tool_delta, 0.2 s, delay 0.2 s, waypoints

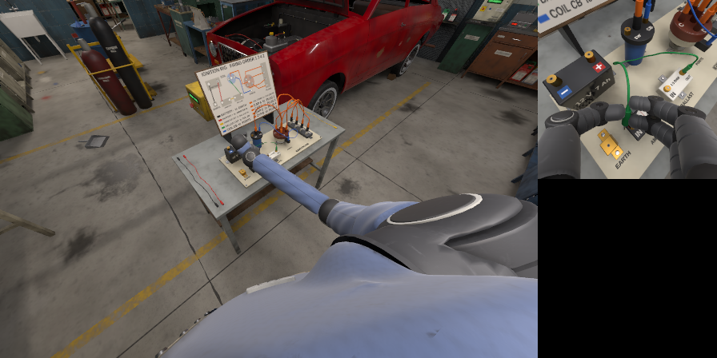R -122 767 796, 6 81 58, 99 1 -11, 3, tips 0 -14 157, 15 11 159, -15 12 160. Base. Camera 1721, 0 79 61, 100 0 0

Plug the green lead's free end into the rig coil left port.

R597503506508542492497t500514491i500487493m500488493 B500500500
